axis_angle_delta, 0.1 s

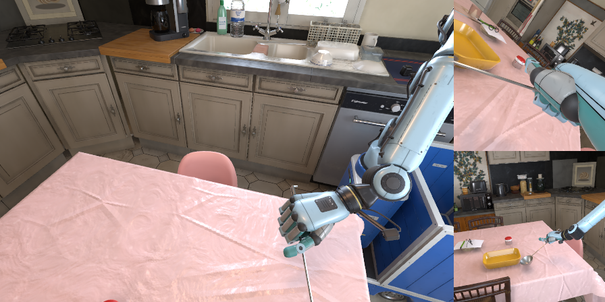R 633 592 88, 37 18 -91, 79 47 41, 0, tips 64 119 93, 27 59 74, 6 58 75, -14 56 72, -34 54 69. Camera 700 916 635, 22 -73 -65, -96 -29 1

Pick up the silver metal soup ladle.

position: 2.5 1.4 4.8; rotation: 0.52 -0.62 -0.58 0.9; thumb: 0.1 0.0 0.0; index: 0.0 0.0 -0.2; middle: 0.0 0.0 -0.2; ring: -0.1 0.0 -0.2; little: 0.0 0.0 -0.1
